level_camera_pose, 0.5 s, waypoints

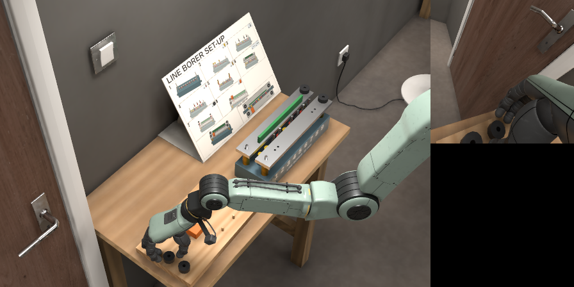R -128 1373 879, 1 100 0, -100 1 -3, 37, tips 19 28 149, 31 84 150, 8 84 150, -13 48 80. Base. Camera 1426, 0 73 68, 100 0 0
R468843470501600500400501497037t500500500i500500500m500500500r500500500 B500500500

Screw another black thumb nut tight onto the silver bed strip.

R468846470500600500400500497036t500501500m500499500r500500499
